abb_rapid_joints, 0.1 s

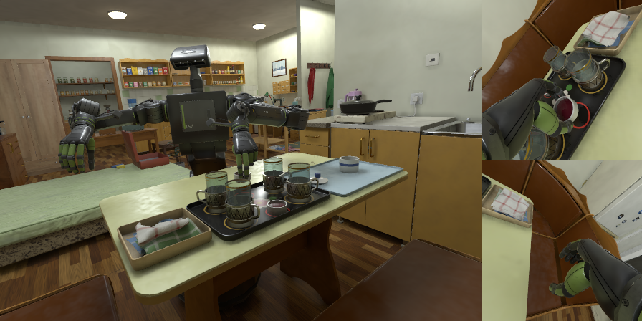R joints 70 69 -59 110 61 -66 37, 530 -324 154, 14 0 -99, 99 8 14, 60, tips 15 10 125, 21 84 125, 4 85 126, -12 84 122, -28 87 109. L joints 72 45 -71 113 46 -87 68, 516 172 87, 0 0 -100, -100 -9 0, 50, tips 15 -14 124, 24 -79 125, 6 -80 126, -10 -43 56, -22 -42 51. Torso joints 287. Base. Camera 1335 141 328, -97 4 -23, 5 100 -7
T_ROB_R: MoveAbsJ [70.2,69.2,-59.5,110.2,61.1,-66.5,36.6], vmax, fine, tool0;
T_ROB_R: g_MoveTo 59.7;
T_ROB_R: Set_thumb [14.9,9.7,124.6];
T_ROB_R: Set_index [21.3,84.0,125.4];
T_ROB_R: Set_middle [3.5,84.7,125.5];
T_ROB_R: Set_ring [-12.4,84.3,121.8];
T_ROB_R: Set_little [-27.8,87.0,109.1];
T_ROB_L: MoveAbsJ [72.0,44.9,-70.7,112.7,46.2,-87.0,67.5], vmax, fine, tool0;
T_ROB_L: g_MoveTo 50.3;
T_ROB_L: Set_thumb [15.0,-14.2,124.2];
T_ROB_L: Set_index [23.7,-79.3,125.3];
T_ROB_L: Set_middle [6.1,-79.6,125.6];
T_ROB_L: Set_ring [-10.2,-42.7,56.0];
T_ROB_L: Set_little [-21.9,-41.5,51.3];
Set_torso [287.3];
Set_base [0.0,0.0,0.0];

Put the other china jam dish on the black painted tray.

T_ROB_R: g_MoveTo 60.0;
T_ROB_R: Set_thumb [15.2,9.3,124.6];
T_ROB_R: Set_index [21.3,84.2,125.4];
T_ROB_R: Set_middle [3.6,84.9,125.6];
T_ROB_R: Set_ring [-12.3,83.9,121.8];
T_ROB_R: Set_little [-27.6,86.5,109.1];
T_ROB_L: MoveAbsJ [69.8,45.0,-71.6,112.5,43.8,-85.2,68.2], vmax, fine, tool0;
T_ROB_L: g_MoveTo 35.4;
T_ROB_L: Set_thumb [15.9,-31.4,122.1];
T_ROB_L: Set_index [22.6,-70.1,124.3];
T_ROB_L: Set_middle [6.1,-70.6,124.0];
T_ROB_L: Set_ring [-10.7,-42.2,56.5];
T_ROB_L: Set_little [-21.1,-40.6,52.0];
